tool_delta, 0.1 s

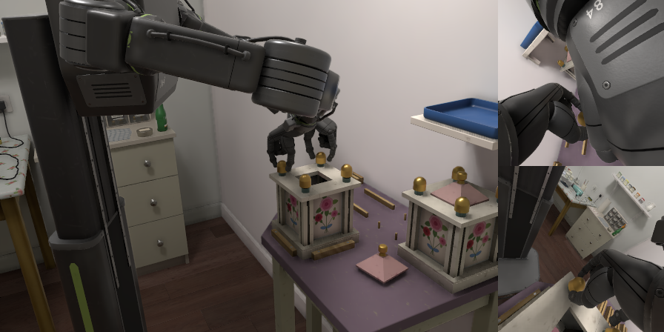R 52 378 929, 0 100 0, -66 0 75, 15, tips 12 20 104, 13 59 105, 6 36 55, -8 34 50, -18 34 45. L 150 377 971, 1 100 0, -88 1 47, 17, tips 12 -18 104, 14 -60 105, 5 -36 60, -8 -33 53, -18 -32 48. Base. Camera 555, -2 37 93, 100 6 0

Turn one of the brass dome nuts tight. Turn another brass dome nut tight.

R500500501500500500501t500499500i500500500m500500502r500500501l500499501 L500500500500500499502t501502500i499499500m500500501r500500501l500500501 B500500500
